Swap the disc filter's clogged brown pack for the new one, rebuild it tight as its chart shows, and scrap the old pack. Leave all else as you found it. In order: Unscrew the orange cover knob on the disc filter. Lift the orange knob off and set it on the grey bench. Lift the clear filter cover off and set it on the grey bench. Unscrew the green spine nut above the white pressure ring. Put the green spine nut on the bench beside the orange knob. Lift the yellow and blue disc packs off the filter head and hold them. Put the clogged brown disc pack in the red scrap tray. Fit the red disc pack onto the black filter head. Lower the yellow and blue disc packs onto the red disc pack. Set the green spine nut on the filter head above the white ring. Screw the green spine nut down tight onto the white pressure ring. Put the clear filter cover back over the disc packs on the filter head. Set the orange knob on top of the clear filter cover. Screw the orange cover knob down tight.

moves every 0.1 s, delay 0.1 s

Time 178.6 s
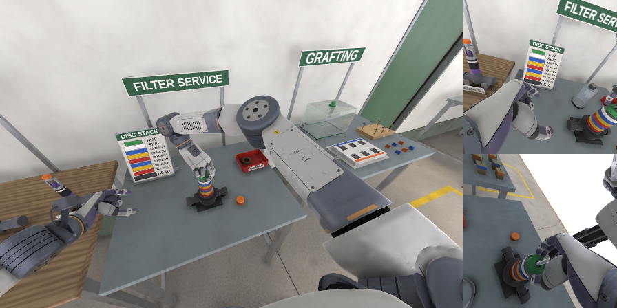C541 R473616354500600500583500444038t515520625i523572626m506573626r490540566l479539560e519546331 L417615322559564549564501423049t515497624i515410626m506457574r490460566l479461560e368584204

R500501500t500508498i500499499m500499498r500500498l500501498
Rt501515497i499496499m500496498r500500497l501500497
Rm500494498l501501497
Rt501516497i499492499m500492498r500500497l501501497
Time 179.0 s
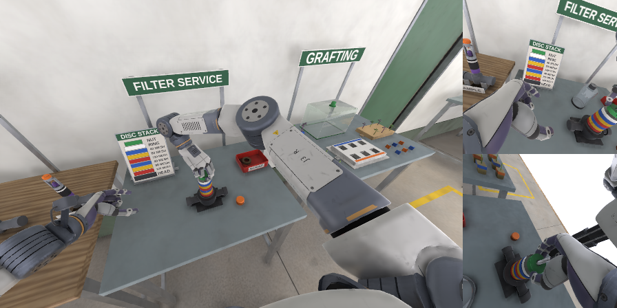C541 R473616354499600500583500444036t516521624i523572625m506573625r490540564l479539557e519546331 L417615322559564549564501423049t515497624i515410626m506457574r490460566l479461560e368584204

Ri500491498m500491498r500500497
R500501499l500500498
R500502500t501517496r500500497l500500498
R500502500l500500498
hold
Rr500501498l500501498
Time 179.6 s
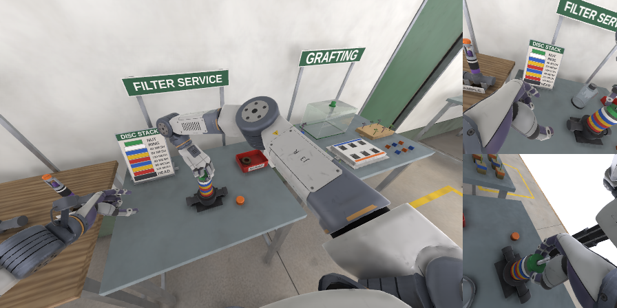C541 R473617355500600500583500444035t516521624i524571625m506572625r490540558l478541552e519547331 L417615322559564549564501423049t515497624i515410626m506457574r490460566l479461560e368584204

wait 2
R500502500500510499500r500501498l500501499
R500502500500521500500
R501502500500538500500e510508506
R501502500500550500500r500502499
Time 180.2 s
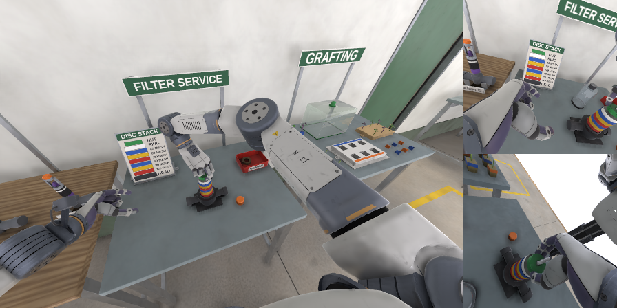C541 R473617355500600500576500435035t515521624i524571625m506572625r490541556l478542551e519548331 L417615322559564549564501423049t515497624i515410626m506457574r490460566l479461560e368584204

R501502500499559500500e531505512
R501503500499561501500e546506515
R500502500500561501500
R500502500500561500500
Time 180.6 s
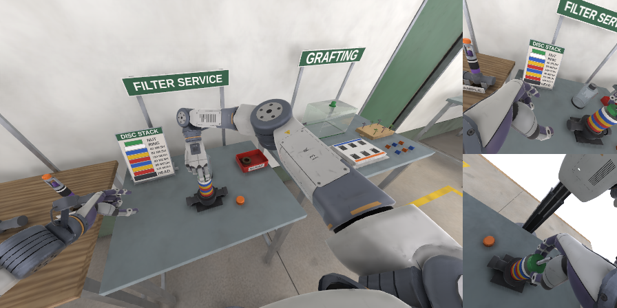C541 R473617355500600500516500401035t514521624i524571625m506571625r490543556l478542551e530549335 L417615322559564549564501423049t515497624i515410626m506457574r490460566l479461560e368584204

R500502500499561500500e565502507
R500502500499561501500t504517497i498493499
R500502500500561501500
R500502500500561501500e552479494
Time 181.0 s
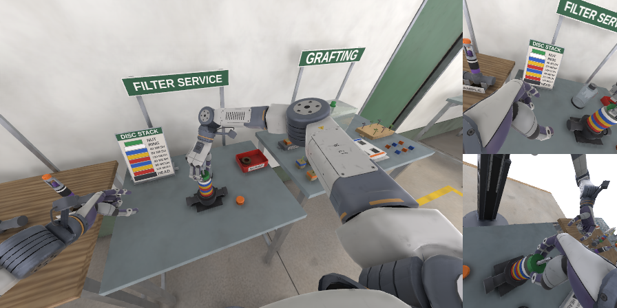C541 R473617355501600500442501418035t514521624i524571625m506572625r490543556l478542551e552550339 L417615322559564549564501423049t515497624i515410626m506457574r490460566l479461560e368584204

R500502499500559501500
R500503499500556501500e519454489
R500502499500544501500
R500502499500529501500
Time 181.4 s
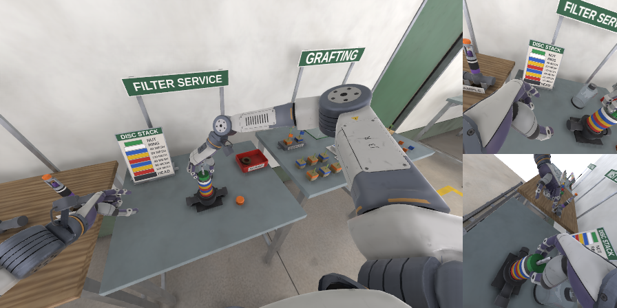C541 R473617355501600501402501481035t515522624i523572625m506572625r490543556l478542551e567539336 L417615322559564549564501423049t515497624i515410626m506457574r490460566l479461560e368584204

R500503499500518500500
R500503499500514500500
R500502499500513500500
R500502499500514500500
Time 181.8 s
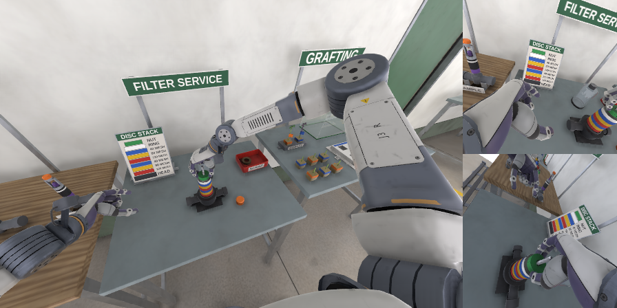C541 R473617355500600500401500512035t515522624i523572625m506572625r490543556l478542551e564526333 L417615322559564549564501423049t515497624i515410626m506457574r490460566l479461560e368584204

R500503500500514500500e475472489
R500503500500514500500e479478491
R500503499500513500500e487488494
R500503499499514500500e491492496
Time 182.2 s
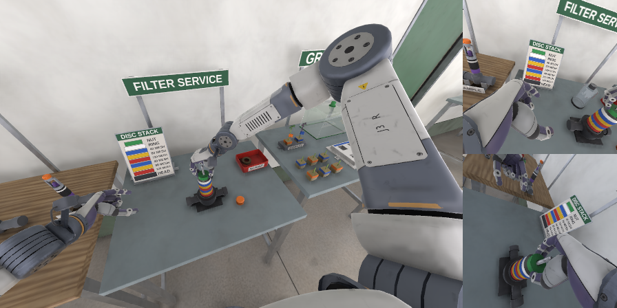C541 R473617355500600501404500529035t515522624i523572625m506572625r490543556l478542551e557516329 L417615322559564549564501423049t515497624i515410626m506457574r490460566l479461560e368584205

R500503499499515500500e498499499
R500503499500516500500
R500502499500517500500e514518509
R500502500500517500500
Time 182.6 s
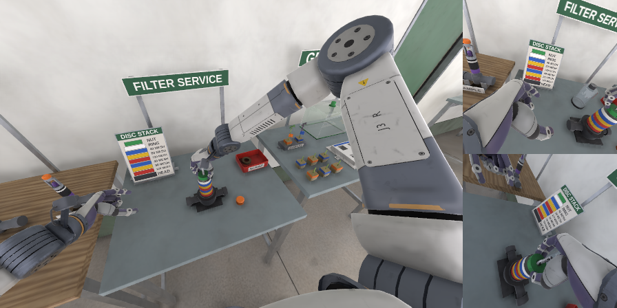C541 R473617354500600500411500547035t515522624i523572625m506572625r490543556l478542551e556515329 L417615322559564549564501423049t515497624i515410626m506457574r490460566l479461560e368584204

R500502500500517500500
R499503500500517500500
R499502500500523500500
R499503500500537500500e493521509
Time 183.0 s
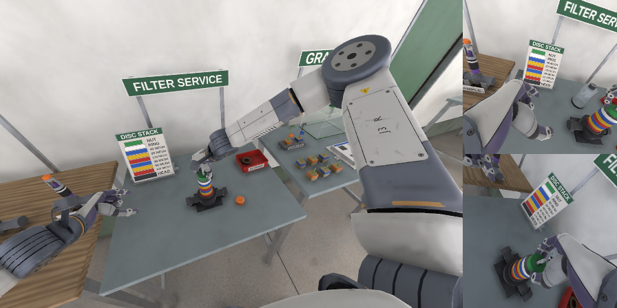C541 R473617355500600500424500565035t515522624i523572625m506572625r490543556l478542551e559521331 L417615322559564549564501423049t515497624i515410626m506457574r490460566l479461560e368584204

R499503500500551500500e484530512
R499503500500559500500
R499502500500561500500
R499502500500560499500e448509500
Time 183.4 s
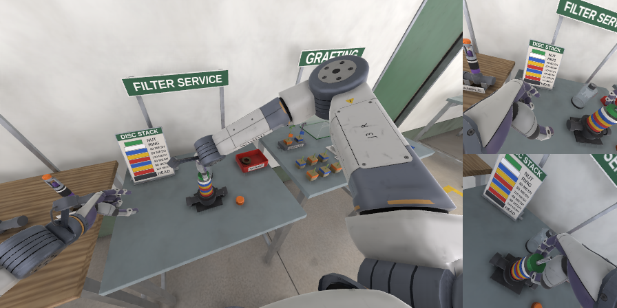C541 R473617355500600500472500596035t516522624i523572625m506572625r490543556l478542551e554529335 L417615322559564549564501423049t515497624i515410626m506457574r490460566l479461560e368584204

R499503500500561499500e445505495
R499502500500561499500
R500502500501561499500e455515494
R500503500500562499500
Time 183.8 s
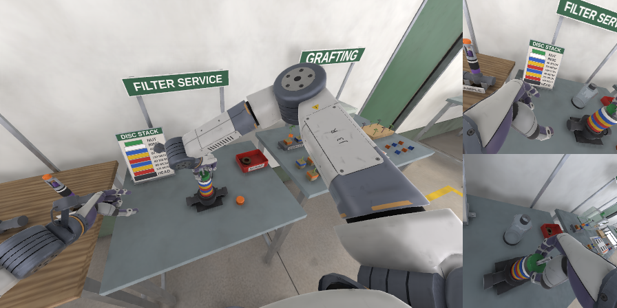C541 R473617355500600500556500583035t516522624i523572625m506572625r490543556l478542551e532533333 L417615322559564549564501423049t515497624i515410626m506457574r490460566l479461560e368584205

R500502500500561500500
R500502501500561500500e473525496
R500502500500552500500
R500502500500533499500t502517496i499491498m500493499
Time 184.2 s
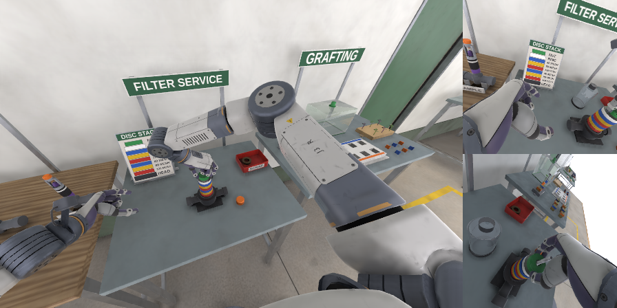C541 R473617355499600500596501529035t516522624i523572625m506572625r490543556l478542551e524540332 L417615322559564549564501423049t515497624i515410626m506457574r490460566l479461560e368584204

hold
hold
hold
R500502500500499500500t501510498i499495499m500496499
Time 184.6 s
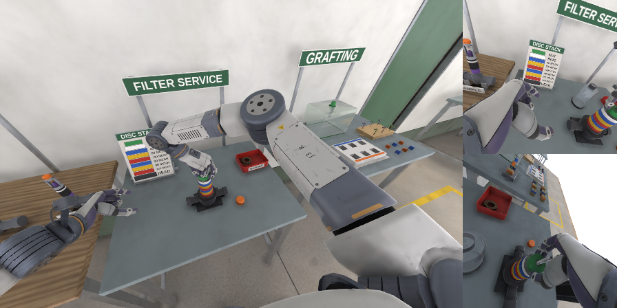C541 R473617354500600500600500500035t516522624i524572625m506571625r490543556l478542551e521543331 L417615322559564549564501423049t515497624i515410626m506457574r490460566l479461560e368584204

R500502500500495500500t500502500i500499500m500499500
R500502501500487500500t500498500i500502500m500502500
R500502501500478500500t500496500i500504500m500504500
R500502501500463500500t499494500i500506500m500507500r500499501l500499501
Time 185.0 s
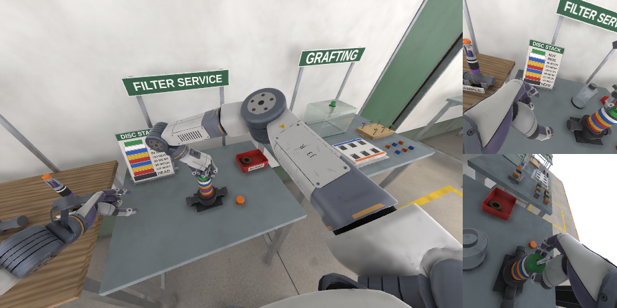C541 R473617354500600500599500510038t516520624i524573625m506573625r490543556l478542551e521542331 L417615322559564549564501423049t515497624i515410626m506457574r490460566l479461560e368584204

R500501501500450500500i500506500m500507500r500499502l500500503e521479503
R500500500500442500500i500503500m500504500r500498506l500499504
R501499499500440500500t499499500r500499504l501498506e537488508
R501499499499440500500m500499500r500497504e548502512
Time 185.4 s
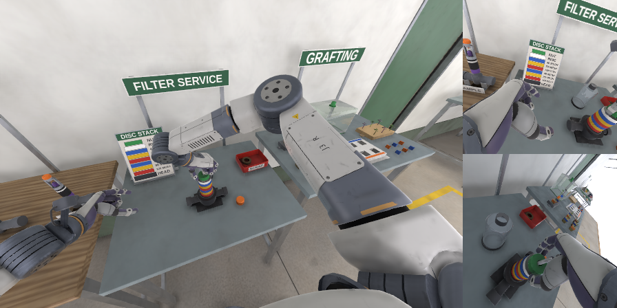C541 R473618355500600500573500568050t516515625i524579625m506580625r490541559l478541554e528536333 L417615322559564549564501423049t515497624i515410626m506457574r490460566l479461560e368584204

R500499500499441500500r500499505l500499502
R500500501500442501500l500500502
R500500500500441501500
R500500499500440500500r500500502e553496499
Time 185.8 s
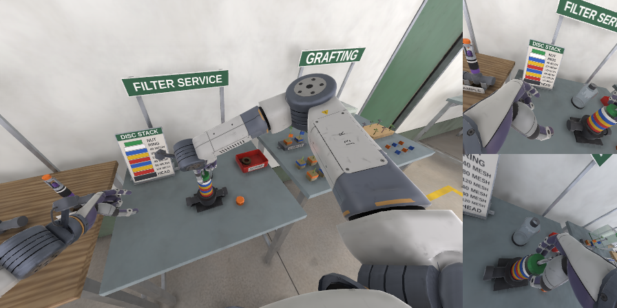C541 R473618354500600500504500600049t515514624i524579625m506579625r490540565l478540558e546536336 L417615322559564549564501423049t515497624i515410626m506457574r490460566l479461560e368584204

R500499500500441500500
R500500501500445501500e541496495
R501500502500448501500
R501500501500454501500
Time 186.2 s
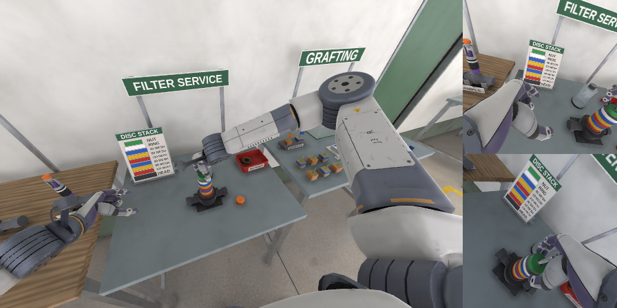C541 R473618354501600500435501576049t515514624i524579625m506579625r490540566l478540559e564535336 L417615322559564549564501423049t515497624i515410626m506457574r490460566l479461560e368584204

R500500501500462501500
R499499502500468501500
R499499502500470500500e508515502
R499500502500468500500e513538505
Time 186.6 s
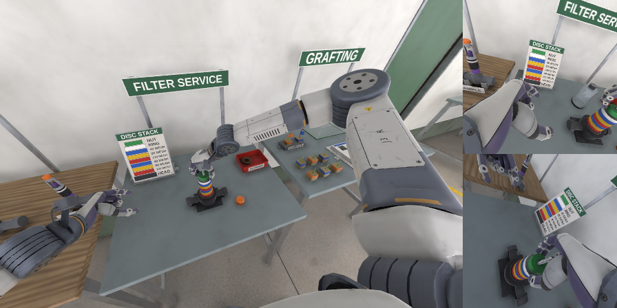C541 R473617354500600500407500536049t515514624i524579625m506579625r490540566l478540559e569534334 L417615322559564549564501423049t515497624i515410626m506457574r490460566l479461560e368584204

R501501501500465500500e513552506
R502501500500464500500
R501499500500461500500
R500500500500455500500
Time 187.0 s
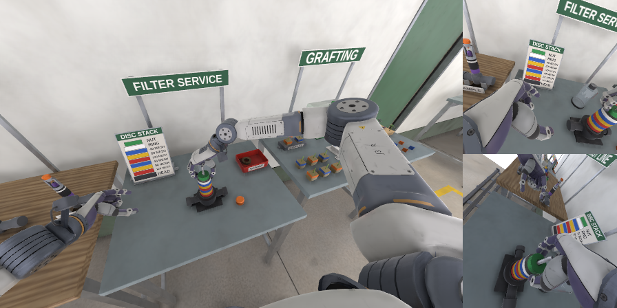C541 R473617354500600500400500492049t515514624i524579625m506579625r490540566l478540559e573548336 L417615322559564549564501423049t515497624i515410626m506457574r490460566l479461560e368584204

R499500500500448500500
R499501500500443500500e456519506
R499500500500441500500
R499500500500440500500e438506502
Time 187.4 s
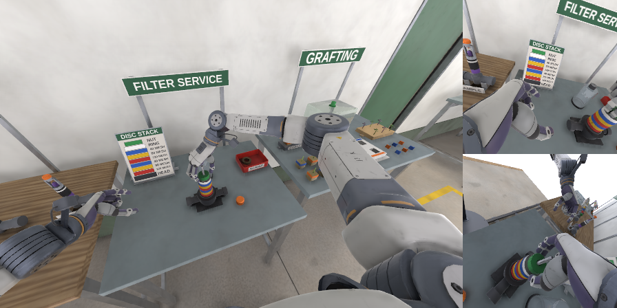C541 R473617355500600500434500425049t515514624i524579625m506579625r490540566l478540559e558559338 L417615322559564549564501423049t515497624i515410626m506457574r490460566l479461560e368584204

R499499499500439500500
R500500499500439499500e436496493
R500500500501439499500
R500499501501439499500
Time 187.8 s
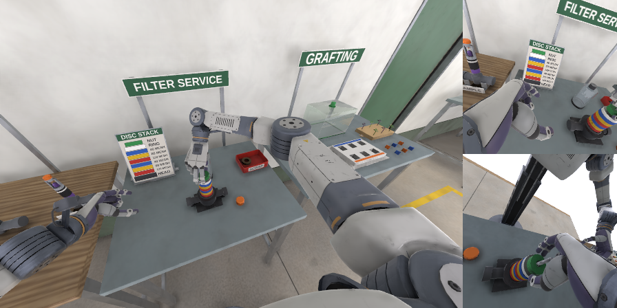C541 R473618354499600499496499400049t515514624i524579625m506579625r490540566l478540559e541561338 L417615322559564549564501423049t515497624i515410626m506457574r490460566l479461560e368585204

R500499501501439499500e457491487
R500500501502439499500e465485490
R500499501502444499500
R501499501502464499500e489486496 Le500501500
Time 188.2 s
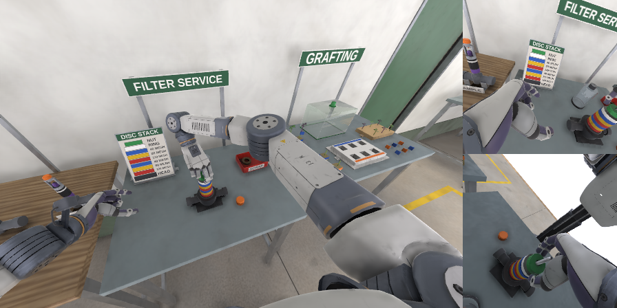C541 R473617354499600499568500427049t515514624i524579625m506579625r490540566l478540559e524558333 L417615322559564549564501423049t515497624i515410626m506457574r490460566l479461560e368584204

R501499501501484499500
hold
hold
Rt500501500i500499500m500499500
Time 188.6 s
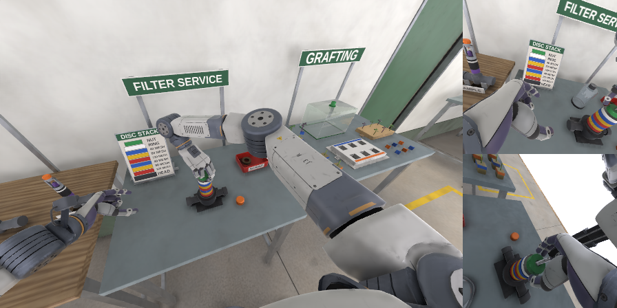C541 R473617354500600500583500444049t515514624i524579625m506579625r490540566l478540559e521554332 L417615322559564549564501423049t515497624i515410626m506457574r490460566l479461560e368584204

R500501500500502500500t500511500i500489500m500489500
R500501501500505500500t501509499i500496500m500496499r500500499
R500500501500513500500t500504500i500497500m500496500r499500500
R500500501500523500500t501505499i500497499m500497499
R501500500500538500500t502517496i499489498m500489497r500501498l501500499
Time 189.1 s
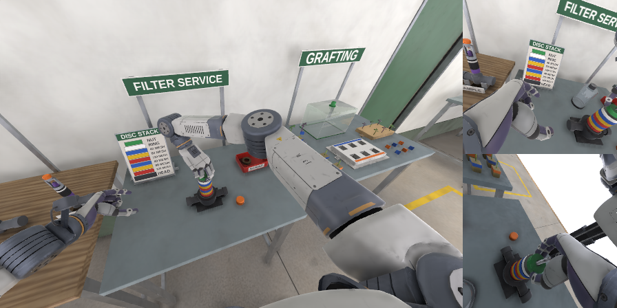C541 R473617354500600500579500439039t515520624i524574625m506574625r490540566l478540559e521555333 L417615322559564549564501423049t515497624i515410626m506457574r490460566l479461560e368584204

R501501501501550500500t503530490i498483496m500484494r500500497l501500497e522507508
R501500501500558500500t504534488i498482495m500483494
R501500500500560500500t505534488r500500497e546502512
R501500500500561500500i498482495r500500497l501500498
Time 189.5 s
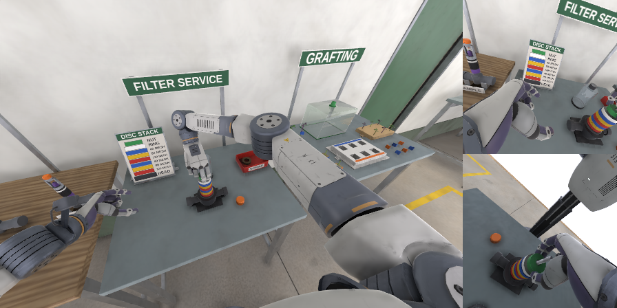C541 R473617355500600500523500403033t513523624i524571625m506571625r490540563l479540557e533558336 L417615322559564549564501423049t515497624i515410626m506457574r490460566l479461560e368584204

R501500500500560500500t506532489i497483496l501501498
R501500500500560501500t506529490i497485496m499486495r500500497l500500498e566498505
R501500499500561501500t506527492i498486497m499487496l500500498
R501500499500561501500t505524493i498487497m500488496r500501497l500500498e562488498
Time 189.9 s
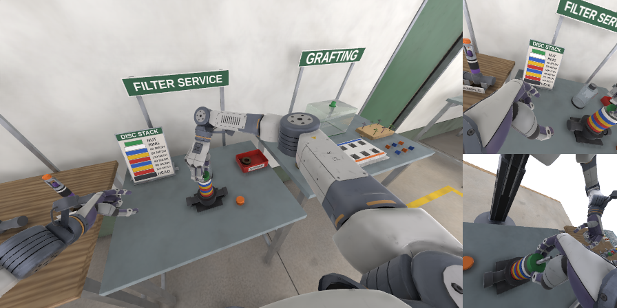C541 R473617355501600500456501410033t514523624i524571625m506571625r490540560l479540554e549558339 L417615322559564549564501423049t515497624i515410626m506457574r490460566l479461560e368584204

R501500499500560501500t504522494i499488497m500489497l500501498
R501500499500555501500t504521494m500490497r500501498l500501498e541474493
R501500498500551501500t504520495i499489497r500501498
R500500498500544501500t504519495m500491497l500501499e511456493
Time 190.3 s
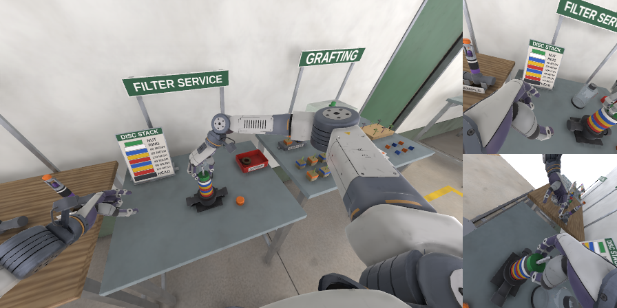C541 R473617355501600500406501466034t515522624i524571625m506571625r490541558l478541552e569553337 L417615322559564549564501423049t515497624i515410626m506457574r490460566l479461560e368584204

R500500498501537500500t504521495i498488498m500490497r500501499
R500500498501531500500t504523494m500489497r499502499
R500500498500528500500t504525493i498487497e487461493
R500501498500528500500e491475495
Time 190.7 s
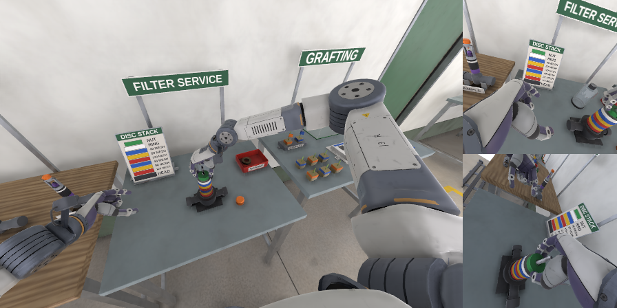C541 R473617355500600500401500517034t515522624i524571625m506570625r490542556l478542551e570536335 L417615322559564549564501423049t515497624i515410626m506457574r490460566l479461560e368584204

R500501498500530500500t504524494e497498500
R500501498500532500500e503517504
R500500499500534500500t505522494i498488497m500490497
R500500499501540500500
